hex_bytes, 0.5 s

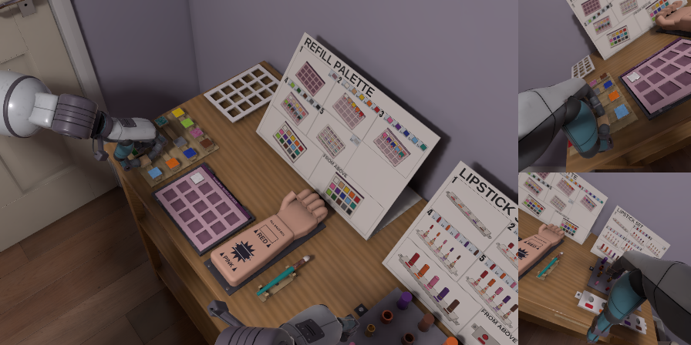R 79 902 286, 0 100 0, 83 0 55, 119, tips 21 -14 152, 30 130 154, 6 130 155. L -290 1062 816, 0 100 -1, -79 -1 -61, 10, tips 24 -35 133, 26 -78 135, 9 -54 88. Camera 1083, 0 81 59, 100 0 0

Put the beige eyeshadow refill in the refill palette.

7FF800800800800800000800800800800800800800800800BBD6147258D97827EAFFF80080080080580F8048007FA7D0
